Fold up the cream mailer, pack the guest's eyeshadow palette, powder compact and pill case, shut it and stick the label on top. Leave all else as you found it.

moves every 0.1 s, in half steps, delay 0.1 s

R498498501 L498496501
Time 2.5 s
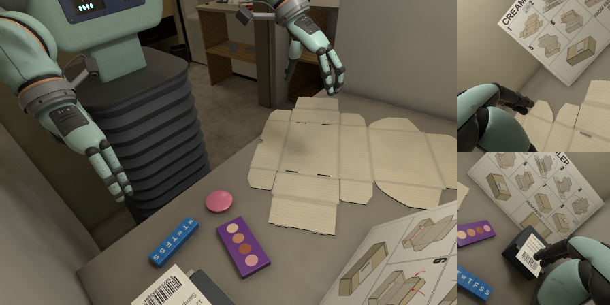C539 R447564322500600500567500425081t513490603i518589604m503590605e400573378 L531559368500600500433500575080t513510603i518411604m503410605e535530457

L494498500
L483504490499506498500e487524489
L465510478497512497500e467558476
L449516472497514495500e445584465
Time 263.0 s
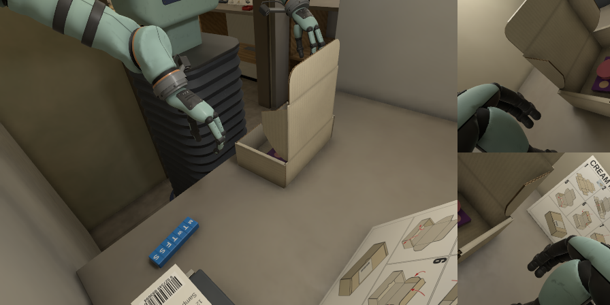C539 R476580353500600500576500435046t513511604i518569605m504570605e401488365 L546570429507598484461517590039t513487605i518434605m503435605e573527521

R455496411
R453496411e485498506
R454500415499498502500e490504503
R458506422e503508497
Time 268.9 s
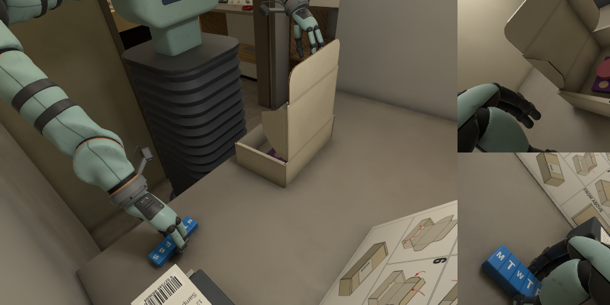C539 R460607322500600500579500439024t513522604i517558605m504559604e400509364 L546570429507599484461517590039t513487605i518434605m503435605e573527521

R501428504t502523492i500483495m500492498
R500404506t502521493i499484495
R503398512t502520494i499486496m500493498
R508408521t502518494i499488496m500494498
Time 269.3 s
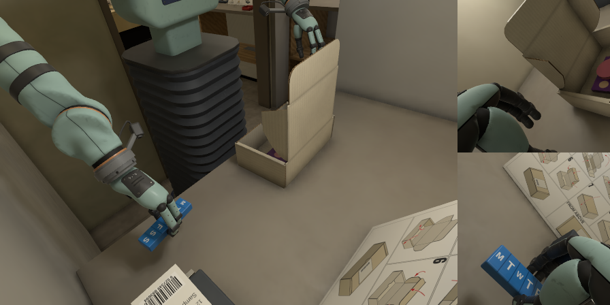C539 R460588322500600500579500439024t513522604i518558605m504559605e397494365 L546570429507598484461517590039t513487605i518434605m503435605e573527521

R521436546t502516495i499488497
R536466571t502515495i500489497
R544486586500502500500t501515496m500495499
R548494593500504500500t501517495i500488497
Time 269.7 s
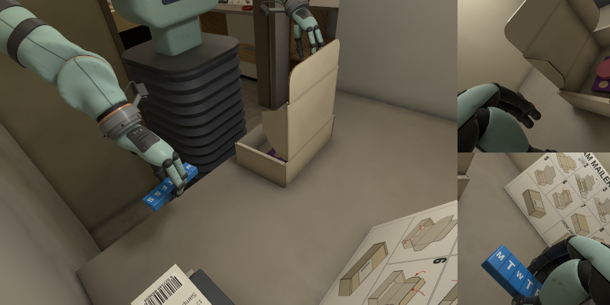C539 R467580336500600500579500438025t513521604i518558605m503559605e393491367 L546570429507598484461517590039t513487605i518434605m503435605e573527521

R551496596t501520494i499486496m500493498
R551498598502502499500
R551498596t502522493i499484495m500492497
R553498591500502500500i500485496e555520481
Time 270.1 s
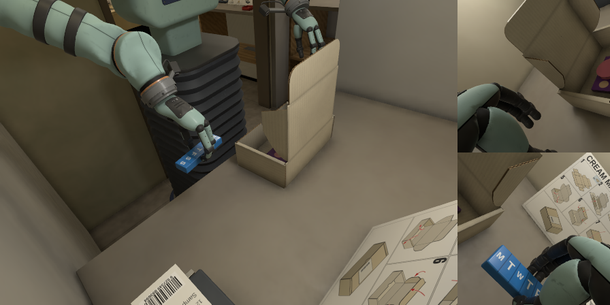C539 R478580356500600500577500437025t513521604i517558605m503559605e398495365 L546570429507598484461517590039t513487605i518434605m503435605e573527521

R560502585500504500500e575522480
R569504581e588526481
R574506575502502499500e596530487
R576510569t502520494i499486496m500493498e604530495
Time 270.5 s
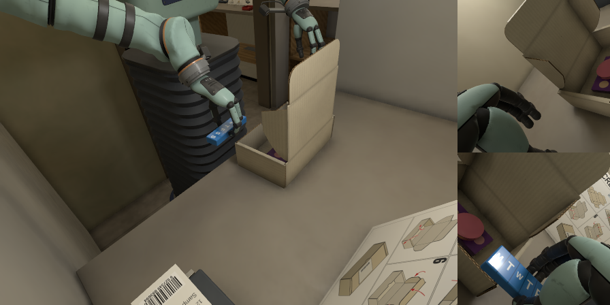C539 R493581374500600500576501435025t513521604i518558605m503559605e417501361 L546570429507599484461517590039t513487605i518434605m503435605e573527521

R583510554500502500500t502519494i499487496e604530503
R589512540t502519495e603532512
R596512524499502498500t502518495i500488497m501494498e598526519
R592514511499502498500
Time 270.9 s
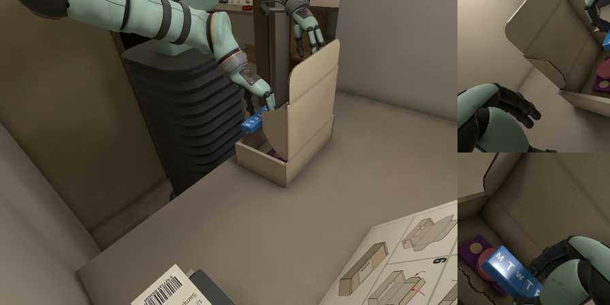C539 R513585383499600500575501434025t513521604i518558605m503558605e440506363 L546570429507598484461517590039t513487605i518434605m503435605e573527521

R559506503499502498500t502518495
hold
R498496499t502517496i499489497
hold
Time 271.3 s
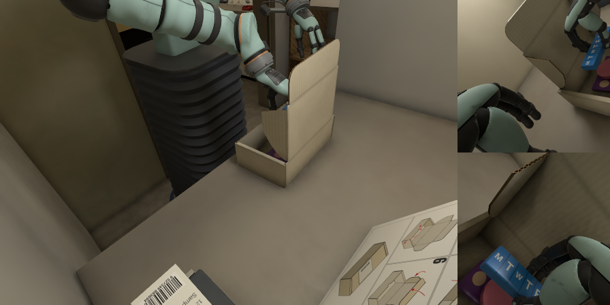C539 R521586384500600500574500433025t513521604i518558605m504558605e446508365 L546570429507598484461517590039t513487605i518434605m503435605e573527521

hold
hold
hold
R498500499t501516496m500495499
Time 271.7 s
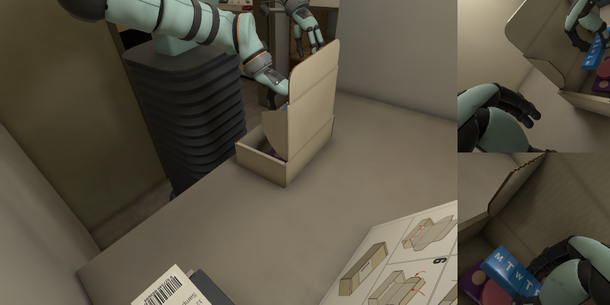C539 R521586383500600500574500433025t513520605i518558605m504558605e446508365 L546570429507598484461517590039t513487605i518434605m503435605e573527521

hold
Ri499490498
R498496501t502515496
hold
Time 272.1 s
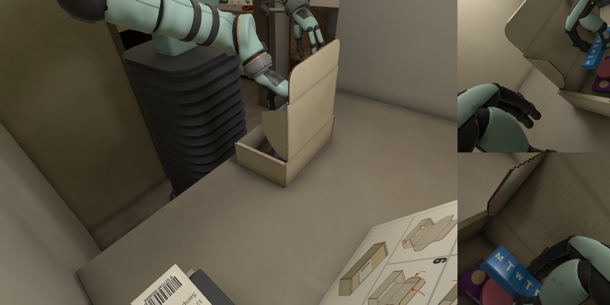C539 R521586383500600500574500433025t513521605i517558606m504559605e446509365 L546570429507598484461517590039t513487605i518434605m503435605e573527521

R503512497t501514496i500490497
R510538491t501513497i500491498m500496499
R510552491
R505554495
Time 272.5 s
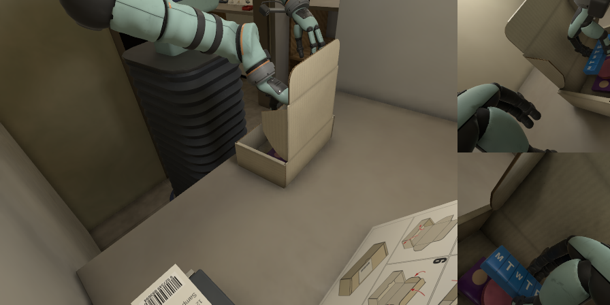C539 R523594381500600500574501433025t513520605i517558606m504559605e447514366 L546570429507598484461517590039t513487605i518434605m503435605e573527521

R501544498
R498528501
R499514502
hold
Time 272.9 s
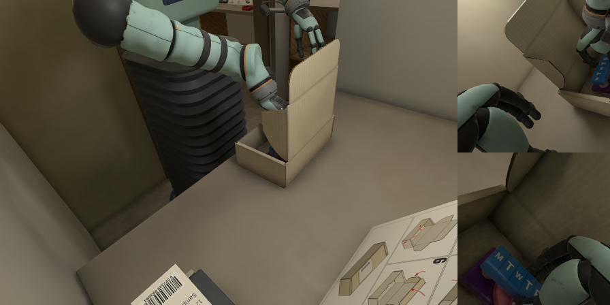C539 R523601381500600500574500433025t513520605i517558606m504559605e448520367 L546570429507598484461517590039t513487605i518434605m503435605e573527521

hold
Rt501512497i500492498
hold
Rt500506499i500496499m500498499
Rt500501500i499500500m500500501
Rt500499500i500501500m500501500
Rt500499500i500502500m500502500
Rt500498500i500502500m500502500
Rt500497500i500503500m500503500
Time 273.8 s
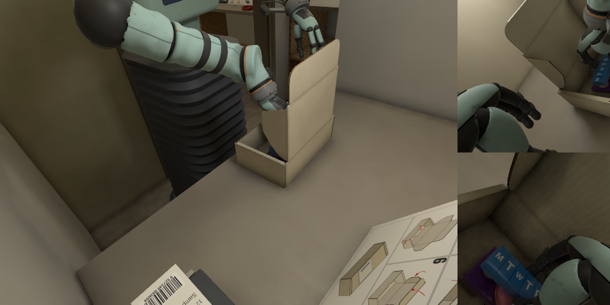C539 R523601381500600500574500433030t513518605i517560606m504560605e448520367 L546570429507598484461517590039t513487605i518434605m503435605e573527521

Rt500495500i500505500m500505500
Rt500496500m500503500
Rm500502500
hold
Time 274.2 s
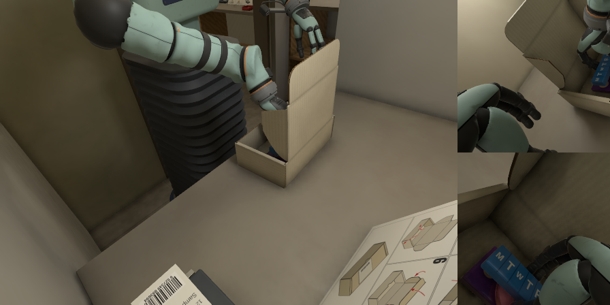C539 R523602381500600500574500433038t513514605i517565606m504564605e448520367 L546570429507598484461517590039t513487605i518434605m503435605e573527521

R497478503
R495442503e498458492
R483424515e491444488
R467426530
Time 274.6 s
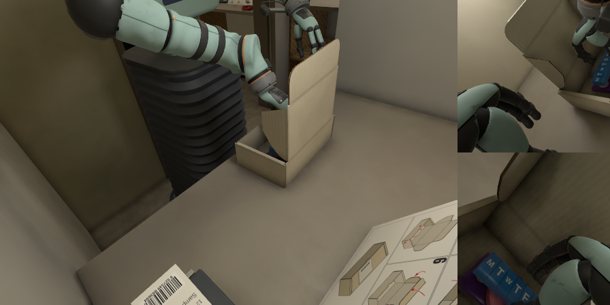C539 R522592382500600500574500433039t513514605i517565606m504564605e446512365 L546570429507598484461517590039t513487605i518434605m503435605e573527521

R467446530
R483474515
hold
hold
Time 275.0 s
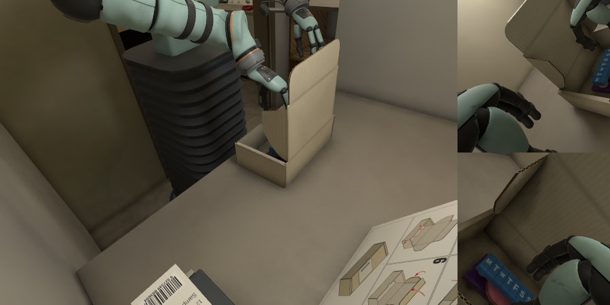C539 R518585386500600500574500433039t513514605i517565606m504564605e444508364 L546570429507598484461517590039t513487605i518434605m503435605e573527521

R479496491499468498500t500501500i500498500m500499500 L506466476495490497500
R459492480498436494500 L512432451490480492500
R450492474499426490500e407470484 L512420443487476491500
R447492473501424489500t500501500e417460491 L512420443487476491500
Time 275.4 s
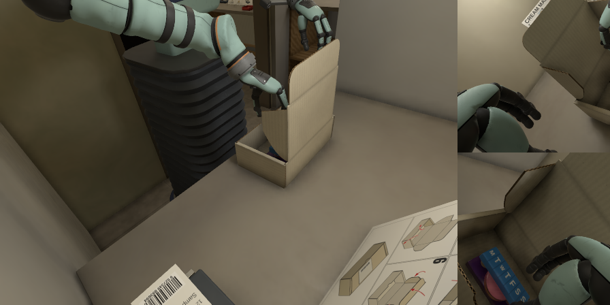C539 R512584382504600500594496465037t513514605i517563606m504564605e430504361 L549558421513597479451524584039t513487605i518434605m503435605e573524512

R450492474502424491500e444446499 L514422444487476491500
R456494477500424492500e485432504 L516426444487476491500
R463494477499426490500e528418513 L510434444487478491500
R466496474501426489500e560428517 L498444440490482492500
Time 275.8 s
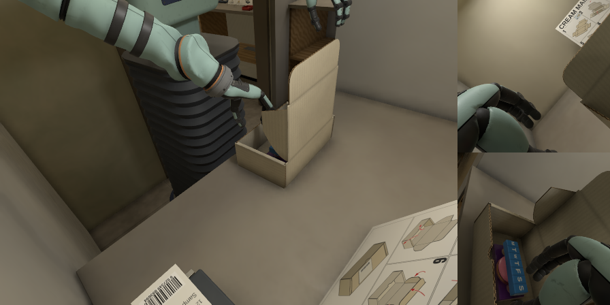C539 R502583377511599503597489522036t513515605i517563606m504563605e424490362 L552542407523594474439535571039t513487605i518434605m503435605e570519497

R474510464500424494500e570474512 L482464432493490496500
R483524459499428498500e557520503 L465478424e463486423
R489538468501448502500e541550497 L454492421e455484423
R496546478501470502500e528560497 L448498421499500498500
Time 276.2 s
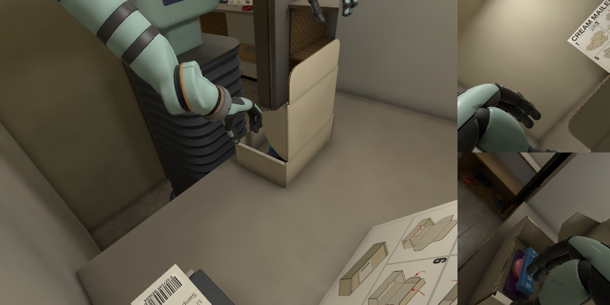C539 R498589369511599510574486566036t513515605i517563606m504563605e435492363 L546538390526593473436538567039t513487605i518434605m503435605e562516479

R501546489e520558497 L441504427
R501542498498498501500e510550497 L439510434
R501526502e499534498 L455520450
L476528465
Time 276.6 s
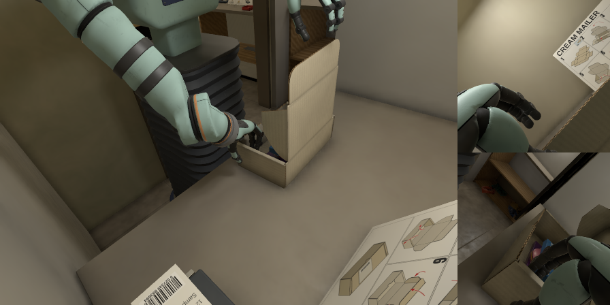C539 R498598367510599510570486570036t513515605i517563606m504563605e437502362 L534541375527593473436538567039t513487605i518434605m503435605e549515465

L496536478
L507540488
R501496504 L507524496
hold
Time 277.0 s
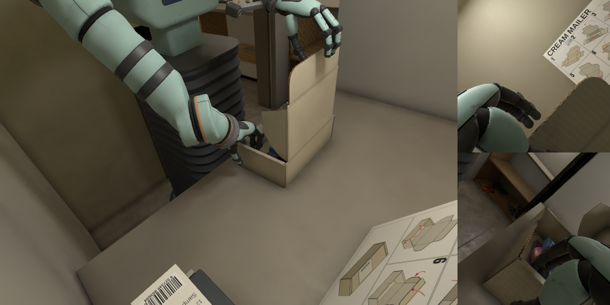C539 R499598367510599510570486570036t513515605i517563606m504563605e437502362 L534548371527592473436538567039t513487605i518434605m503435605e546518464

hold
hold
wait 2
R502496506
hold
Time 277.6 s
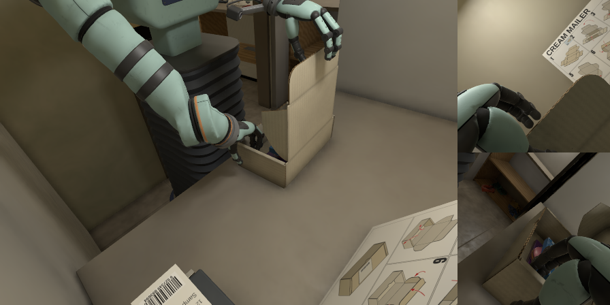C539 R499598367510599510571486570036t513515605i517563606m504563605e437502362 L534548371526592472436538567039t513487605i518434605m503435605e546518464

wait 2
Rt500505500i500494500m500495500 Lt500495500i500505500m500505500
hold
Rt500505500i500493500m500495500 Li500505500m500505500
Rt500505500i500493500m500494500 Lt500496500i500505500m500505500
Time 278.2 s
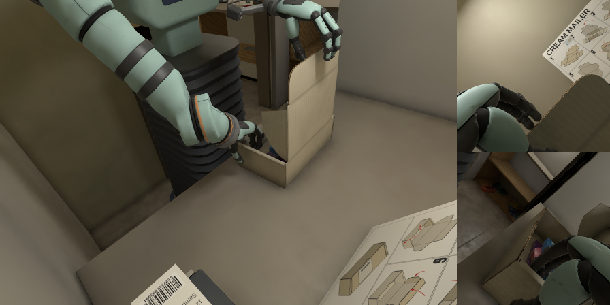C539 R499598367510599510571486570028t513518605i517558606m504559605e437502362 L534548371526592472436538567032t513483605i518438605m503439605e546518464

Rt500505500i500493500m500495500 Lt500496500i500505500m500505500
Rt500505500i500493500m500494500 Lt500496500i500505500m500505500
Rt500505500i500494500m500494500 Lt500496500i500505500m500505500
Rt500505500m500494500 Lt500495500i500505500m500505500
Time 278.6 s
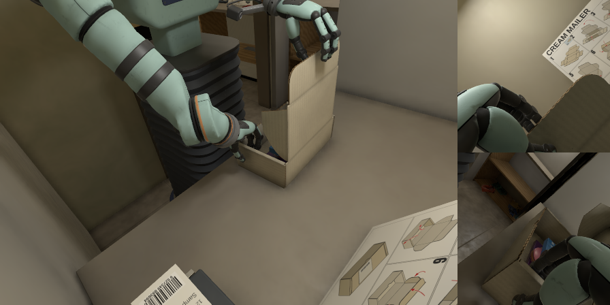C539 R499598367510599510571486570016t513524605i517551606m504553606e437502362 L534548371526592472436538567022t513479605i518444605m503444605e546518464

Rt500506500 Lt499495500i500505500m500505500
Rt500502500i500496499m500499500 Lt499495500i500505500m500505500
Rt500505498i500494498m500499499 Lt500495500i500505500m500505500
R499496502t500507497i500492497m500497498 Lt500495500i500506500m500506500
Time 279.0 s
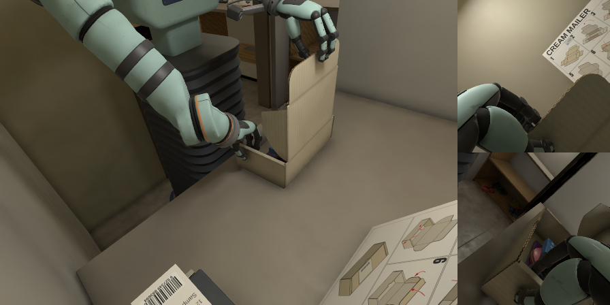C539 R499598367510599510570486570008t513528605i518548606m504550606e437502362 L534548371526592472436538567011t512474605i518450606m503450605e546518464

Rt500506498i500494498m500498499 Lt500495500i500506500m500506500
Rt501508498i500493498m500498499 Lt500495500i500506500m500506500
Rt501513495i499491496m500497498 Lt500495500
Ri499490496 Lt500495498i500505498m501502499
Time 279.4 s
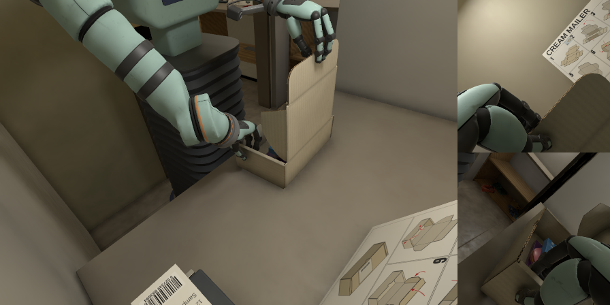C539 R499598367510599510571486570006t513529604i518547606m504549605e437502362 L534548371526592472436538567001t513470605i518455606m503456606e546518464

Ri499490496m500496498 Lt502484493i499512494m501505496
Rt501513496i499489496m500496499 Lt503474487i498518491m501508495
Rt502515495i499488496m500495499 L498498507495500497500t504471485i498518491m501509495
Ri499488495 L490498511489500490500i497518491
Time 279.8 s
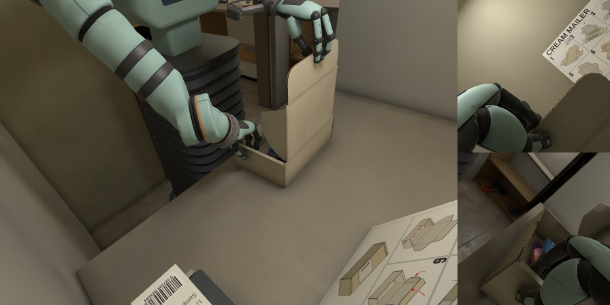C539 R499598367510599510571486570005t513529604i518546606m504548605e437502362 L534548371527592472436539567000t513467604i518457605m504457605e546519464

Rt502514495m500496498 L486500516486500485500i498518490
Rt501512496i499490496m500497498 L484502519483500482500m498510494
Rt501510497i498492497m500498499 L482506519478500481500
Rt500509497i498493497 L481512522476500480500
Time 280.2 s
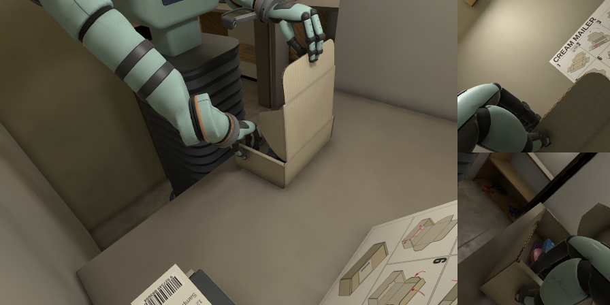C539 R499598367510599510571486570005t513529604i519546606m504547605e437502362 L532549373537585462442553561000t514467604i518457605m507457605e547523465

Rt500508497 L481518522475500476500e493528506
Rt501508498 L484524519474500474500e488530503
Ri500493498m500498499 L486532518474500474500t503475487i498519490m498511493e486536504
Rt502510497 L490538515472500474500e482540503
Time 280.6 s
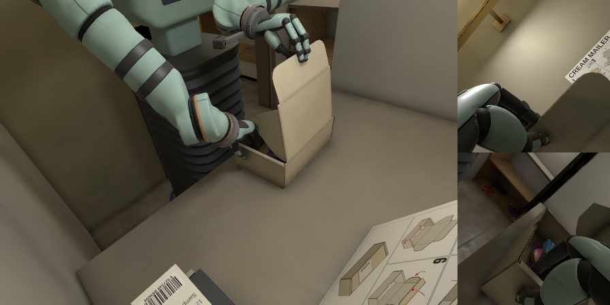C539 R499598367510599510571486570006t512528604i517546605m504548605e437502362 L527551377551567446454574549000t514465603i518455605m507456605e545530467

Ri500493497 L494544510472500474500m499512494e478540502
Rt502509497 L500546506474500474500e473540501
Rt502507498i499493497 L501544504475498476500e469538500
L503540503475498478500
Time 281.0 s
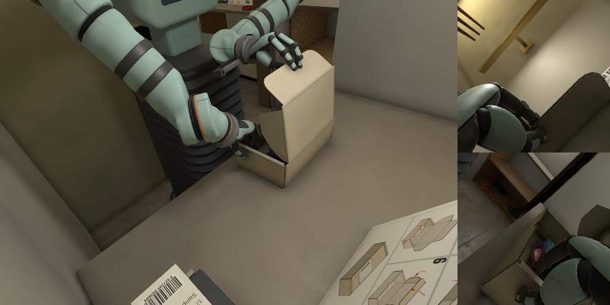C539 R499598367510599510571486570006t513529604i518546605m504548605e437502362 L525558379562543434471590531000t513464603i517454606m502454606e539539467

Rt501509497 L503534503478500479500
Rt501510497i499492497 L504530501480500480500t504474486i499519491m502512494
L506528498481500482500e462540506
L508526498484500486500e461542508
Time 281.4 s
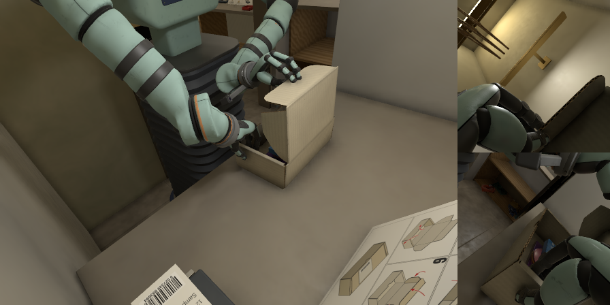C539 R499598367510599510571486570006t513529604i518546605m504548605e437502362 L526564378568519429487598514000t513466604i517456605m504454606e532547467

L509524495489500490500e464530505
L511522495e474516503
L509518495e486510502
L508514498m499516492
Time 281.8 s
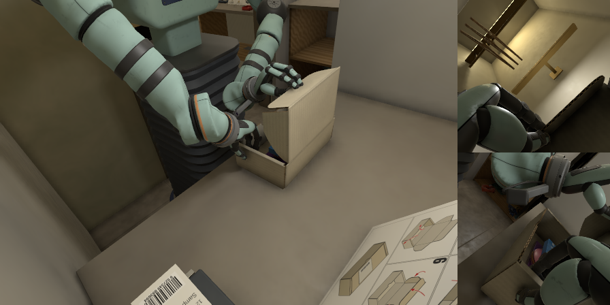C539 R499598367510599510571486570006t513529604i517546605m504548605e437502362 L527567377569508428494600506000t513466604i517454606m506452607e526551468

Lt503475487i499522489m499516493
hold
hold
hold
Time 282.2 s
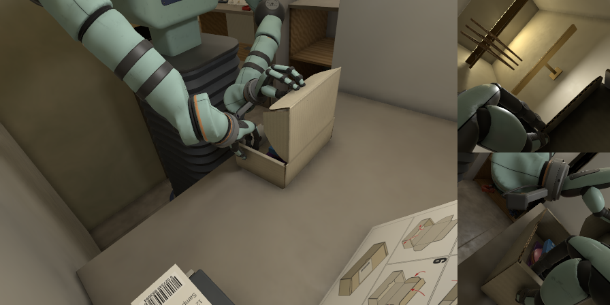C539 R499598367510599510571486570006t513529604i517546605m504548605e437502362 L527567377569507428495600506001t512466604i517454606m502451607e526551468

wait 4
R502498501
hold
hold
Rt501505499i500496499m500499500 Lt502486494i499512495m501509496
Rt499500500i500499500m500499500 Lt500499500i500501500m500501500
Rt500499500i500501500m500501500 Lt500501500i500499500m500499500
Rt500499500i500502500m500502500 Lt500502500i500499500m500499500
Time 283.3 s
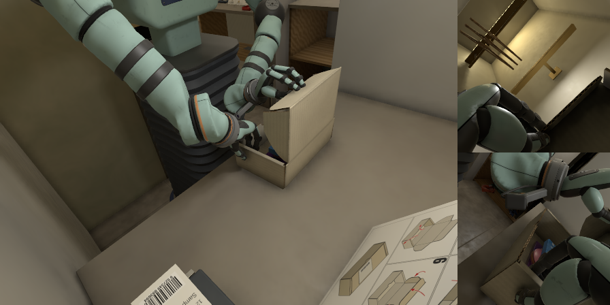C539 R499598367510599510571486570008t513527605i517547606m504548605e437502362 L527568377568509428494600506005t512467604i517450607m502449608e526551468

Rt500498500i500503500m500503500 Lt500502499i500500499m500499499
Rt500497500i500503500m500503500 Lt500503500i500500499m500499499
Rt500491500i500511500m500509500 Lt500509500i500491499m500494498
Rt500487500i500515500m500513500 Lt500514501i500487498m501489497
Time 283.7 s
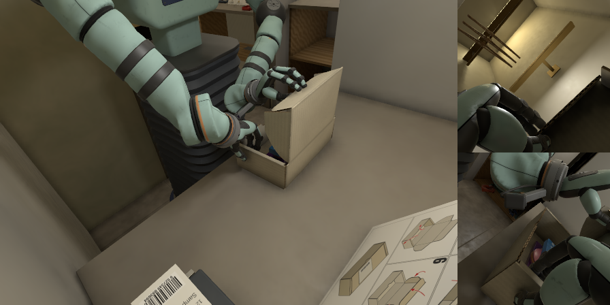C539 R499598367510599510570486570015t513524605i517551606m503552605e437502362 L528568377568510428493599507012t512471604i517447607m502445607e526551468

Rt500483500i500519499m500514500 Lt500518501i500483497m501483496
Rt500482500i500519499m500518500 Lt500520501i500479496m502480496
Rt500482500i500518500m500518501 Lt500520500i500476496m502478496
Rt500489500i500512500m500515500 Lt500516499i500480496m502480496
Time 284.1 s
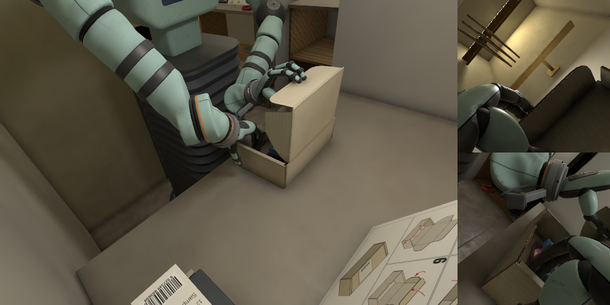C539 R499598367510599510571486570057t512504605i518574605m503572606e437502362 L528569377569511428493599507057t512492605i518422603m504422603e526551468

Li500486497m501486497
Li500500502m500494500
Lt501502500i500505504m499505504
Li500509505m499509505
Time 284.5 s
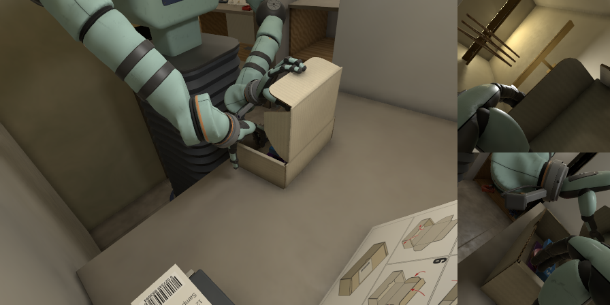C539 R499598367510599510570486570070t512498605i518580605m503581605e437502362 L528569377569511428492599507078t512502604i517411602m505410602e526551468

L492492510502500501500i500509503m499509503
L481482522505500505500i500508502e521506517
L474474528508500508500i500506502e527508522
L475470530508500508500i501504501e527500517
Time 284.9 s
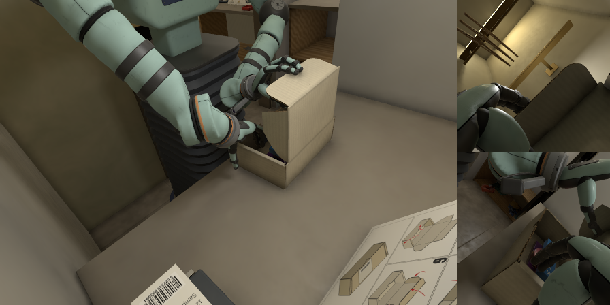C539 R499598367510599510571486570070t512498605i518580605m503581605e437502362 L524566380568517429489599512070t513502604i517420606m504419605e530552472

R499484504 L482462519517502516500i500501500
R495462505 L497452503533504529500i500499499
R490450501501504502500e475468498 L508446492543506536500i500497499e551450497
R485452490499512502500 L511444487545508538500e547438489
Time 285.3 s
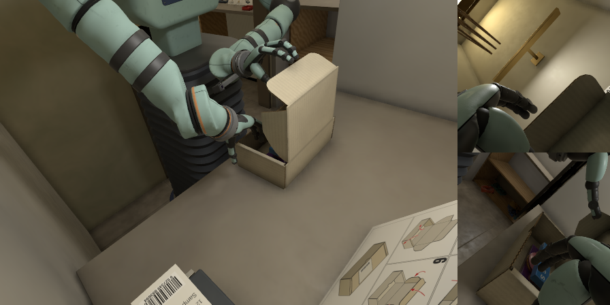C539 R498592367509599510572487568070t512498605i518580605m503581605e434497362 L523558381560545434470589534070t513502604i518421605m504419605e540546473

R473462470497526503500 L510444485546508539500e538440488
R459472449497540505500e441480497 L512446484546508539500e525446487
R452476438498548507500e435484499 L519444478537508531500e519446485
R452478436498550507500 L532440466522504519500e514444482
